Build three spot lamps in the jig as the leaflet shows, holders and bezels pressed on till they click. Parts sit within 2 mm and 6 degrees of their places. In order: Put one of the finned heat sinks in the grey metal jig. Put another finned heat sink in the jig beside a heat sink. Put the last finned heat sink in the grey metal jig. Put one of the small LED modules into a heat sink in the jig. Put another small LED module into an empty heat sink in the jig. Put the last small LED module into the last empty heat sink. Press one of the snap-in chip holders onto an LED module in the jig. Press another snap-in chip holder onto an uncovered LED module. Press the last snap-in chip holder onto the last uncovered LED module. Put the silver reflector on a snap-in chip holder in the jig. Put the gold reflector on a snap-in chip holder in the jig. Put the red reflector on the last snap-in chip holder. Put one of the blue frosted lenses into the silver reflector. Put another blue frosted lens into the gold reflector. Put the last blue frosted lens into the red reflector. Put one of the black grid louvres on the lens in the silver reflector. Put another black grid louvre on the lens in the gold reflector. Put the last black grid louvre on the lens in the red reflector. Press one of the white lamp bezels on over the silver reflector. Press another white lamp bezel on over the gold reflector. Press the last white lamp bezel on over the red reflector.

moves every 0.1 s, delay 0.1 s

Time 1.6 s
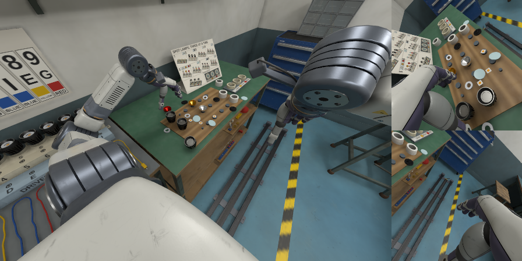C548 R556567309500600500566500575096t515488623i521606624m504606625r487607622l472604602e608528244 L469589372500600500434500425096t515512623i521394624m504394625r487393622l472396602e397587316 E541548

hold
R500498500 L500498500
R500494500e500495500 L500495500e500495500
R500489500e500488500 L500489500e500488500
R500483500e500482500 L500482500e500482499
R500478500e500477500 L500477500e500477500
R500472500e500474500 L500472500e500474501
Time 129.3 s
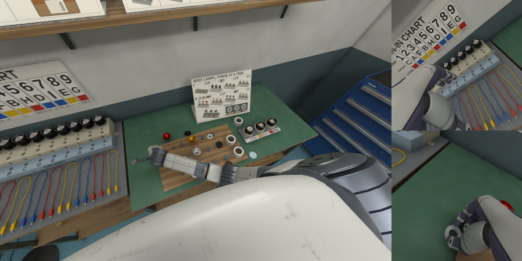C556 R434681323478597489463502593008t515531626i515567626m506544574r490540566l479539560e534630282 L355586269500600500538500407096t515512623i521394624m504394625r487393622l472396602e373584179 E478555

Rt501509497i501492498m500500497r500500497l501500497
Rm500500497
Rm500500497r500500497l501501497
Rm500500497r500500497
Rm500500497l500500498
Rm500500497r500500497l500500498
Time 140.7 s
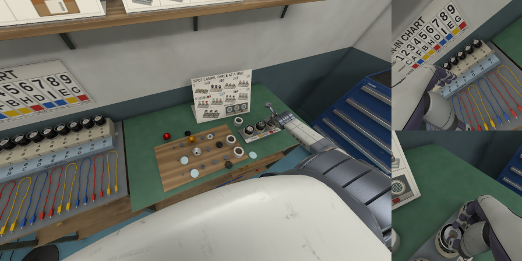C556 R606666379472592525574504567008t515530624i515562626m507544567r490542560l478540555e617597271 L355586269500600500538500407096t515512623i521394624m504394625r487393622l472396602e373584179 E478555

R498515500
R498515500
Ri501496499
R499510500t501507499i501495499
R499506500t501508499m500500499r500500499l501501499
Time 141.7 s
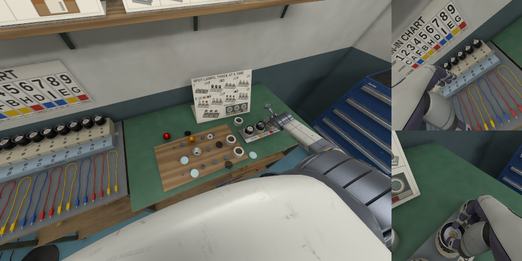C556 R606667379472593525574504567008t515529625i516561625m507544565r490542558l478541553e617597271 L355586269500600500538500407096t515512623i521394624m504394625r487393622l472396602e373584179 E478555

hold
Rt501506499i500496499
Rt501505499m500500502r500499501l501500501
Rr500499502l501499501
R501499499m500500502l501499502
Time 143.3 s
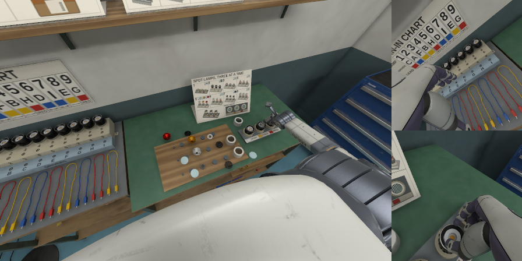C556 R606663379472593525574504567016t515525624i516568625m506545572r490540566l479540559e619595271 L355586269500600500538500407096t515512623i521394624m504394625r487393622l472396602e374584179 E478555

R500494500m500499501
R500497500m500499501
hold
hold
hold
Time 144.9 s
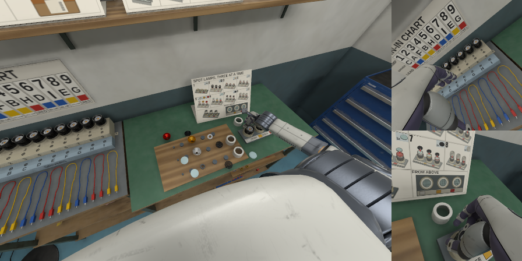C556 R569660371478597512538497593014t515526625i515567626m506543574r490540566l479539560e616597275 L355586269500600500538500407096t515512623i521394624m504394625r487393622l472396602e373584179 E478555

R453506492499481494500
R453508492499481494500
R452509491500481495500e485511515
R450511491500480494500
R448512490500481494500
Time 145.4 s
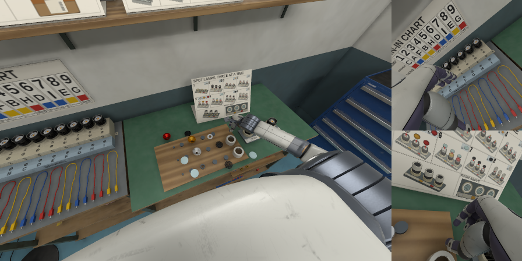C556 R549664367485599506510496599014t515526625i515567626m506543574r490540566l479539560e611601280 L355586269500600500538500407096t515512623i521394624m504394625r487393622l472396602e373584179 E478555

R450513491499483495500
R453512491499485496500
R464509493499489497500
R474507495500493498500
R487504498500496499500
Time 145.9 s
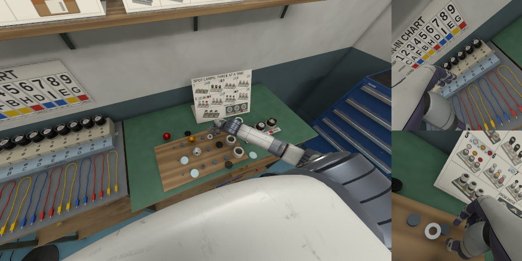C556 R526669362492600502482497598014t515526625i515567626m506543574r490540566l479539560e599610287 L355586269500600500538500407096t515512623i521394624m504394625r487393622l472396602e374584179 E478555

hold
hold
hold
R497503498505504501500
R494507496510508502500
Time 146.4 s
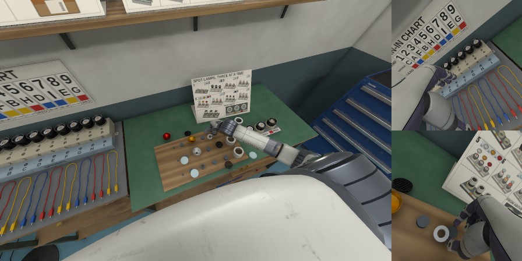C556 R523670362493600502479497598014t515526625i515567626m506543574r490540566l479539560e598611287 L355586269500600500538500407096t515512623i521394624m504394625r487393622l472396602e373584179 E478555

R491511494514510503500
R493511496515510502500
R495514498511508501500
R496516499507505501500e487513486
R498513502
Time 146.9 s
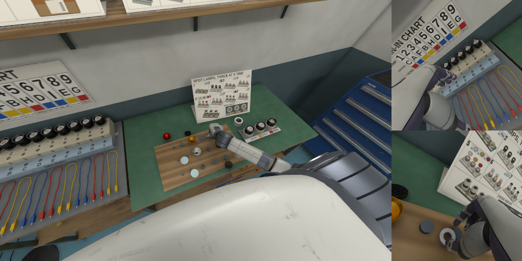C556 R520675361491597521493478597014t515526625i515567626m506543574r490540566l479539560e592620276 L355586269500600500538500407096t515512623i521394624m504394625r487393622l472396602e374584179 E478555

R500510502
hold
hold
R500500499
hold
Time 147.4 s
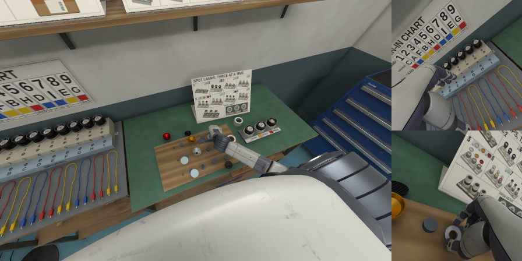C556 R520679362491597524495476597014t515526625i515567626m506543574r490540566l479539560e590622275 L355586269500600500538500407096t515512623i521394624m504394625r487393622l472396602e373584179 E478555

hold
hold
Rt499507500i500494500
hold
Ri500494500
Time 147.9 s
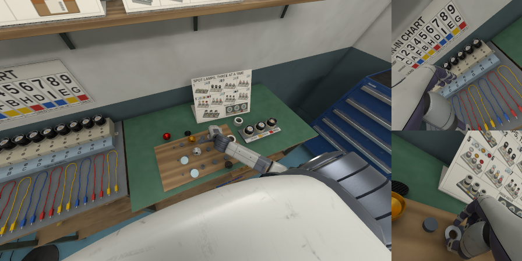C556 R520679362491597524495476597012t515527625i515566626m506543574r490540566l479539560e590622274 L355586269500600500538500407096t515512623i521394624m504394625r487393622l472396602e373584179 E478555

Rt500506499i500499499
Rt500503499i500495499
Rt501507498i502491498m500500498r500500499l500500499
Rt501508497i502489497m500500497r500500497l501500497
Rm500500497
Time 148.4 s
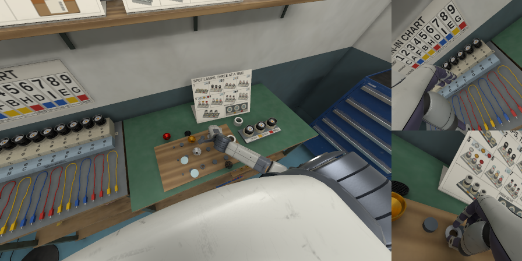C556 R520679362491597524495476597007t515532625i515564626m506544574r490540566l479539559e590622274 L355586269500600500538500407096t515512623i521394624m504394625r487393622l472396602e373584179 E478555

Rm500500497r500500497l501500497
Rm500500497r500500497
Rm500500497r500500497l500500498
hold
Rm500500497r500501498l500501498
hold
R500501500
Rm500501498r499501499l500501499
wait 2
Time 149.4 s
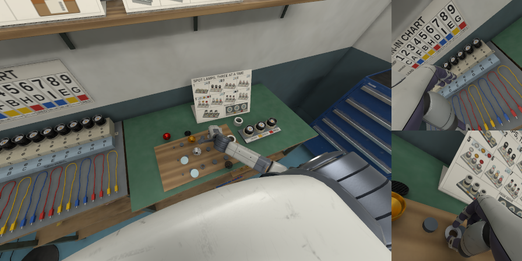C556 R520679362491597524495476597008t515531624i516564626m507545565r490541558l479541553e590622275 L355586269500600500538500407096t515512623i521394624m504394625r487393622l472396602e373584179 E478555

R499499500r500501499
R500496500
R500492500
R502489501
R507487502500502500500
R516485505500504501500
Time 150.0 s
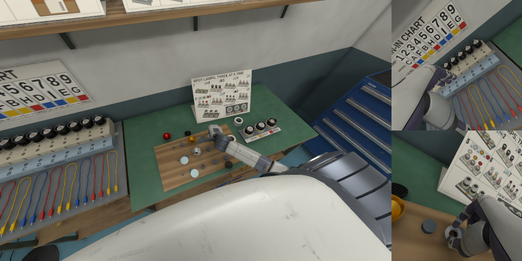C556 R520676362491597524495476597008t515531624i516563626m507545565r490542558l479541552e591621275 L355586269500600500538500407096t515512623i521394624m504394625r487393622l472396602e373584179 E478555

R531484508499507502500
R543483510498509503500
R553483512497511503500e530477500
R557483513497512504500e531475500
R559484514497514504500e529474500
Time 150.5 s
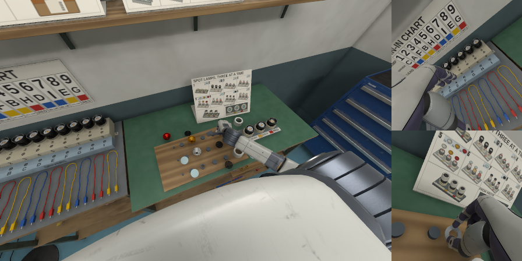C556 R535669365490597523507478597008t515531624i516563626m507545565r490542558l479541552e600615274 L355586269500600500538500407096t515512623i521394624m504394625r487393622l472396602e374584179 E478555

R558485514497515504500
R559485514497515504500
R559486514497515504500
R560487514497516505500e520476500
R560489514497516505500
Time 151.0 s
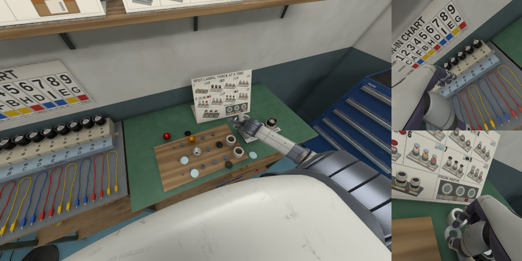C556 R563662372488597520531484594008t515531624i516563626m507545565r490542558l479541552e612604273 L355586269500600500538500407096t515512623i521394624m504394625r487393622l472396602e374584179 E478555

R560492515497516504500
R560495514496515504500
R560497514497515504500
R561497514497515504500e508484506
R561498514497515504500e506485509
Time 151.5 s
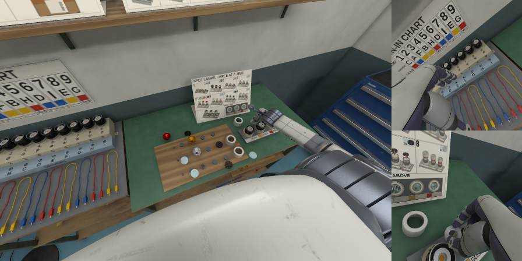C556 R592658379486597518555492583008t515531624i516563626m507545565r490542558l479541552e618595274 L355586269500600500538500407096t515512623i521394624m504394625r487393622l472396602e374584179 E478555

R560498515497514504500e505486511
R557499513497512503500
R551499512498510502500
R540499509499507502500
R528501506499505501500
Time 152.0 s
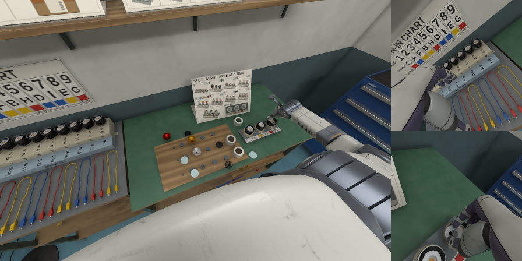C556 R619657385483597517571500570008t515531624i516563626m507545565r490542558l479541552e620589279 L355586269500600500538500407096t515512623i521394624m504394625r487393622l472396602e373584179 E478555

R515500503
hold
R501500500
hold
hold
R500509499502500502500
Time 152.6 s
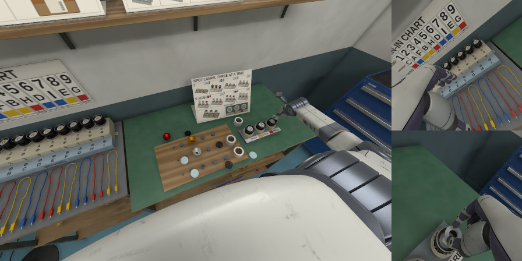C556 R627657387483597517574501567008t515531624i516563626m507545565r490542558l479541552e619589281 L355586269500600500538500407096t515512623i521394624m504394625r487393622l472396602e373584179 E478555

R500517499503500504500
R500522498502500504500
R500519500
R499517500
R499515501
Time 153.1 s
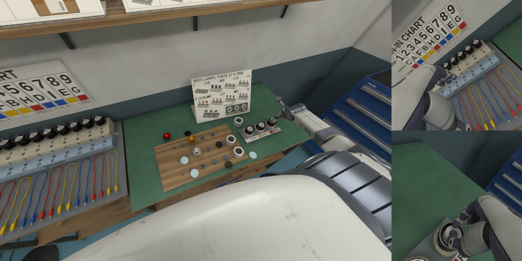C556 R626666387479596519574503567008t515531624i516563626m507545565r490542558l479541552e616594281 L355586269500600500538500407096t515512623i521394624m504394625r487393622l472396602e373584179 E478555

R499514501
R499515500
R499516500
R499515500
R499511499
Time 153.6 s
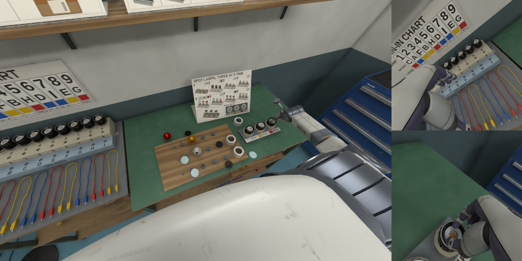C555 R627667388480596521574501567009t515529625i516562625m507545565r490542558l479541552e616595284 L355586269500600500538500407096t515512623i521394624m504394625r487393622l472396602e374584180 E478555

R499507499
R499503499
R499499499
hold
hold
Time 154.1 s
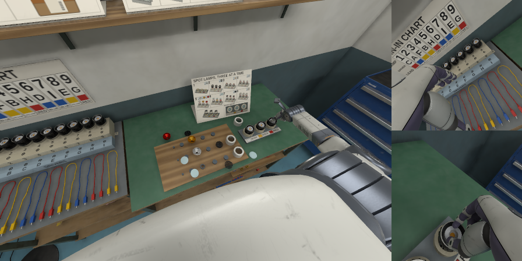C556 R626667387479596520574502567008t515530624i516562626m507545565r490542558l479541552e616594281 L355586269500600500538500407096t515512623i521394624m504394625r487393622l472396602e373584179 E478555

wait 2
R500498500t501510498
Rt501506499i501495499m500500502r500500502l500500501
R500496500t501499499i500501499m500498504r500500504
R500495500t500495500i499506500m500499508r500499504l501498505
R500492500t500494500i499506500m500500504r500497504l500499503
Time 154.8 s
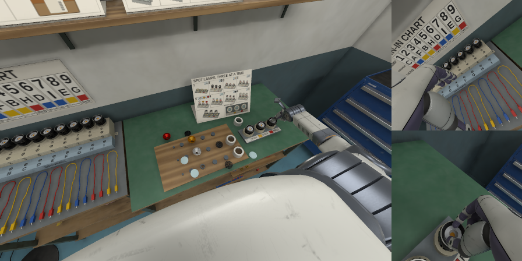C556 R626666387479596519574503567008t515530624i516563625m507544568r490542560l478541554e616594281 L355586269500600500538500407096t515512623i521394624m504394625r487393622l472396602e373584179 E478555

R500490499m500500502r500499504e506491499
R500486500m499500502r500499503l500500502
R500484500
R500484500m500500502r500500501
R500487499m500500502l500500501
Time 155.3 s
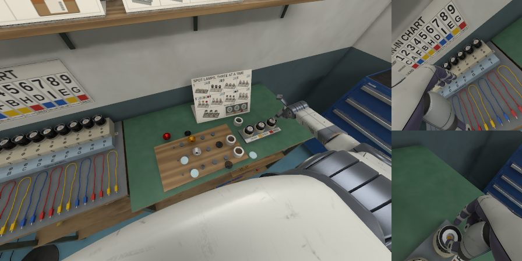C556 R626659387479596519574503567016t515525624i515569626m506543573r490540565l478539558e619589280 L355586269500600500538500407096t515512623i521394624m504394625r487393622l472396602e373584179 E478555

R500491500l500500501
hold
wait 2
Rt500499500i500502500
Rt500491502i501511502m499501512
Rt500479502i501523502m499510532
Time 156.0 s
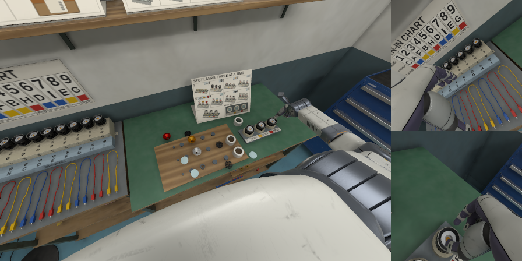C556 R626657387479596519574503567018t515524625i515571626m506543575r490540566l478539559e620588280 L355586269500600500538500407096t515512623i521394624m504394625r487393622l472396602e373584179 E478555

Rt500470499i504527499m499538546
Rt501473497i504522497m501559536
Ri503513496m501544516
Rt500493498i505509498m501527502
hold
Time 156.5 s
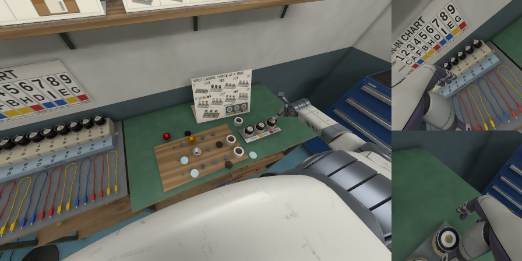C556 R626657387479596519574503567093t515490624i520601626m506596626r490540566l478539559e620588280 L355586269500600500538500407096t515512623i521394624m504394625r487393622l472396602e373584179 E478555

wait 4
Rm500501500
hold
R499500500t500510501i500492501m500495499
R491499496500499500500t500517501i500484501m500488499
R480498492500497499500t500515501i500486501m500488500
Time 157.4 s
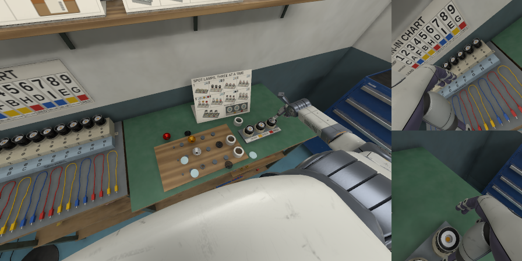C556 R625657386479596519574503567085t515498624i524596625m506600625r490540566l478539559e620588280 L355586269500600500538500407096t515512623i521394624m504394625r487393622l472396602e373584179 E478555

R466497486500494498500t500507500i500489500m500487500
R455497482499491497500t500505500i500495500m500494500
R447497478499489497500i500496500m500495500e505498486
R442497477499488497500t500504500i500499500m500499500e504498488
R441497477499487497500t500507500i500497500m500497500r500501498l501500499
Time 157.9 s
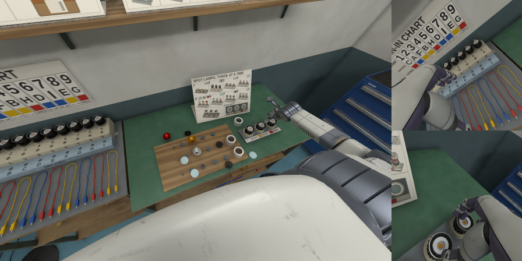C556 R607656379481597516566500576064t515507624i524586626m506588625r490540566l478539559e622588274 L355586269500600500538500407096t515512623i521394624m504394625r487393622l472396602e373584179 E478555

R441498477499486497500t500502500i500499500m500499500r500500501l501500501
R442499476498485496500t500499500m500498500r500500501
R441500476498485496500t500497500i500501500e497505500
R441500477499485496500e495506504
R441501477499484496500
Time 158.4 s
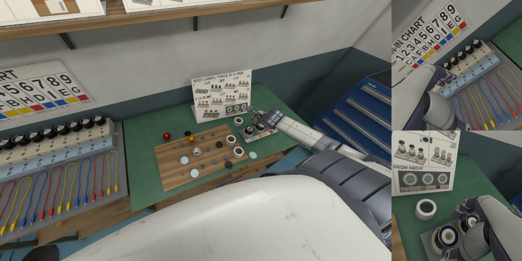C556 R577655366485598510544498590061t515509624i524585626m506586625r490540566l479539560e621591272 L355586269500600500538500407096t515512623i521394624m504394625r487393622l472396602e373584179 E478555

R442502477499484496500
R442504476498484496500
R441505476498485496500
R441505476499485496500
R441506477499485496500e478526509
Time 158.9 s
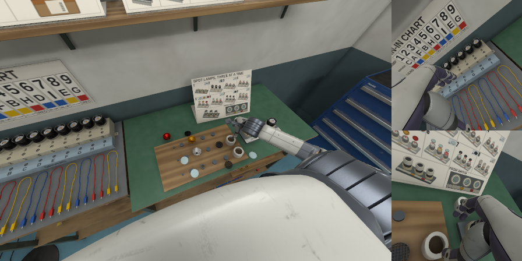C556 R552657355490599505522497597061t515509624i524585626m506586625r490540566l479539560e616598274 L355586269500600500538500407096t515512623i521394624m504394625r487393622l472396602e373584179 E478555

R442508477499485497500e475526510
R442509477498485497500e471527510
R441509476498485496500e467529508
R441509476499486496500e464528507
R443510477499488497500e462527506
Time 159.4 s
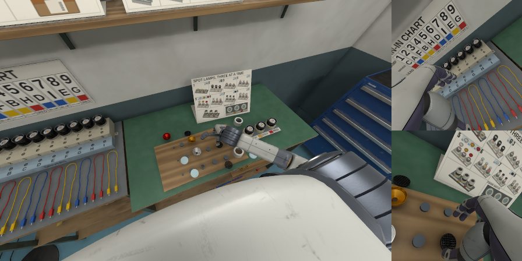C556 R524660344496600501498498600061t515509624i524585626m506586625r490540566l479539560e603611278 L355586269500600500538500407096t515512623i521394624m504394625r487393622l472396602e373584179 E478555

R446511478499489497500e462525505
R451509480499490498500e464521504
R462507484500492498500e471515503
R473505488500495499500
R486503494
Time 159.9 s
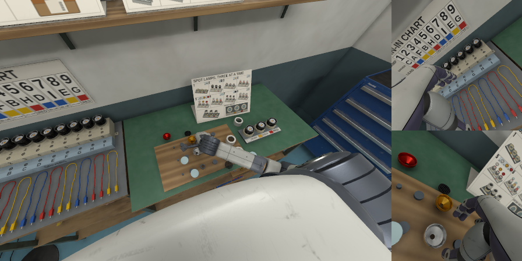C556 R502664334500600500481500598061t515509624i524585626m506586625r490540566l479539560e586622280 L355586269500600500538500407096t515512623i521394624m504394625r487393622l472396602e374584179 E478555

hold
hold
hold
R500507500
R499514499
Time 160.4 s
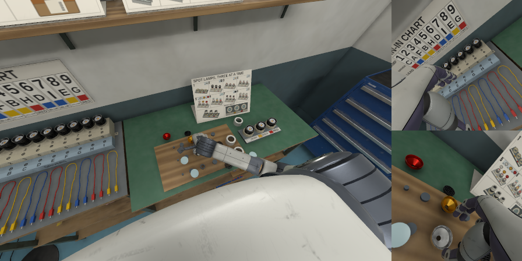C556 R499665334500600500480500598061t515509624i524585626m506586625r490540566l479539560e583623280 L355586269500600500538500407096t515512623i521394624m504394625r487393622l472396602e373584179 E478555

R499522499
R500524499
R500522500
R500517500
R500510500
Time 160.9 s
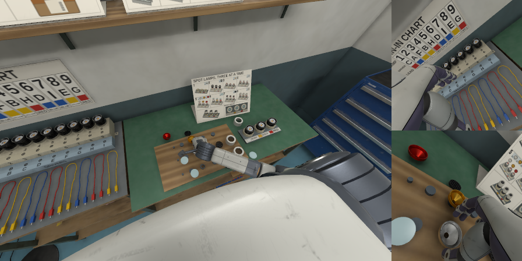C556 R499674333500600500480500598061t515509624i524585626m506586625r490540566l479539560e582625278 L355586269500600500538500407096t515512623i521394624m504394625r487393622l472396602e373584179 E478555

hold
hold
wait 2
Rt500506500i500494500m500494500
Rt500512500i500488500m500488500
Rt500512500i500488500m500488500
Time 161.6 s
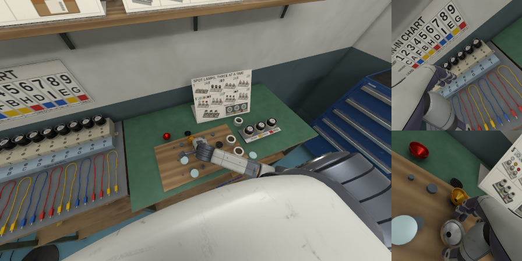C556 R499676333500600500480500598055t515512624i524581626m506582625r490540566l479539560e582625277 L355586269500600500538500407096t515512623i521394624m504394625r487393622l472396602e373584179 E478555

Rt500510500i500495500m501490500
Rt500502500i500499500m500501500l500500499
Rt501507499i499497499m500500499r500500498l500500498
Rt501510498i499496499m500498498r500500497l500500497
Rm500496499r500500497
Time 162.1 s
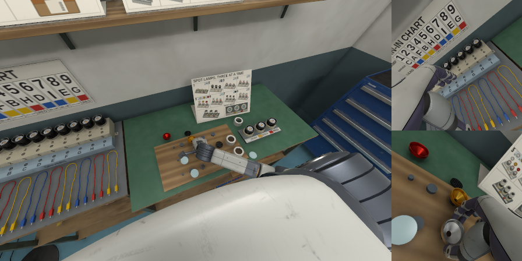C556 R499676333500600500480500598045t515516625i524577625m506577625r490540564l479539558e582625277 L355586269500600500538500407096t515512623i521394624m504394625r487393622l472396602e373584179 E478555

Rt501511498i499493499m500494499r500500497l501500497
Rr500500497
Rr500500497l501501498
Rr500500497l500500498
R500498500
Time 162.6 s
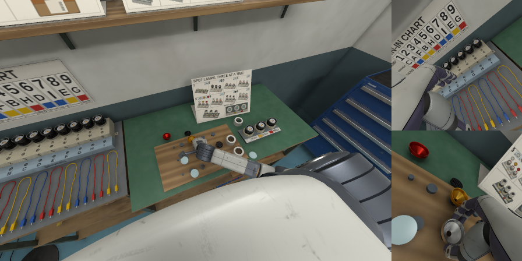C556 R499676333500600500480500598045t515516624i524576625m506576625r490540560l479540554e582625277 L355586269500600500538500407096t515512623i521394624m504394625r487393622l472396602e373584179 E478555

R500496500r500501497l500500498
R500493500
R500491500
R503488502t500510499r499501499l500501499
R509485504
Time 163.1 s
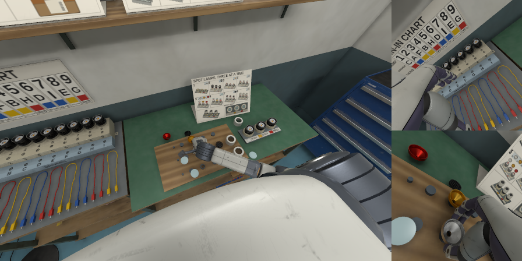C556 R499673333500600500480500598045t515516624i524576625m506576625r490541557l479540552e582625278 L355586269500600500538500407096t515512623i521394624m504394625r487393622l472396602e373584179 E478555

R520483509e519488508
R533483513499501500500t500511499r500501499l500501499e529482508
R544484518499503500500e536476507
R549484521500503500500e539472505
R552483523500503500500e541467504
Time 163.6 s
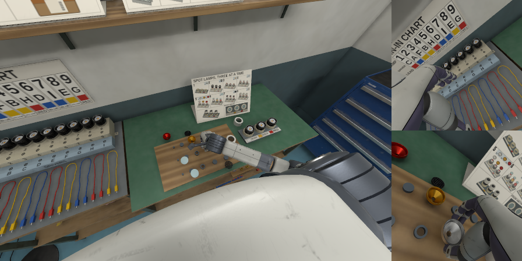C556 R512666339500600500483500598045t515516624i524576625m506576625r490542556l478542551e592619280 L355586269500600500538500407096t515512623i521394624m504394625r487393622l472396602e373584179 E478555

R553484523500503500500e540464503
R553485522500503500500e538462502
R553487522500504500500e536460502
R554488523500504500500
R555490524500504499500
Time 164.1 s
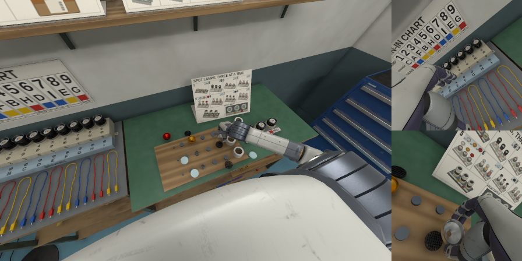C556 R540658351500600500489500599045t515516624i524576625m506576625r490542556l478542551e614597282 L355586269500600500538500407096t515512623i521394624m504394625r487393622l472396602e373584179 E478555

R555492523500503499500
R555494524500503500500
R554495523500503500500
R554496524500503500500
R553497523501503500500t502511498r500501500
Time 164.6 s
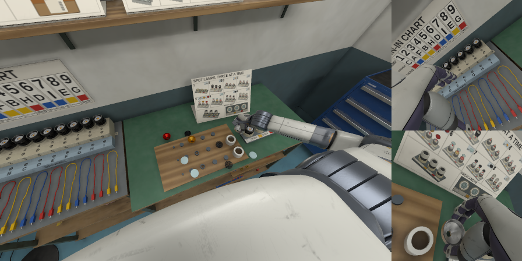C556 R566655362500600500494500600045t515516624i524576625m506576625r490542556l478542551e624577283 L355586269500600500538500407096t515512623i521394624m504394625r487393622l472396602e373584179 E478555

R549498521501503500500
R541499517
R531499513500502500500
R519500508
R509500504
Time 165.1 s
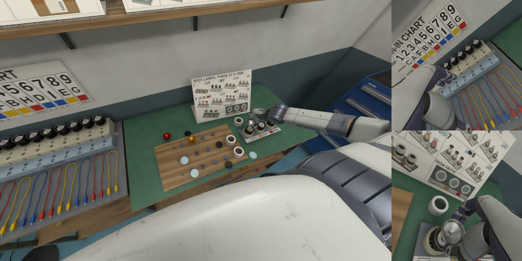C556 R584654370500600500497500600045t516516624i524576625m506576625r490543556l478542551e626565286 L355586269500600500538500407096t515512623i521394624m504394625r487393622l472396602e373584179 E478555

hold
R500500500500500499500
hold
hold
R500508499501500500500
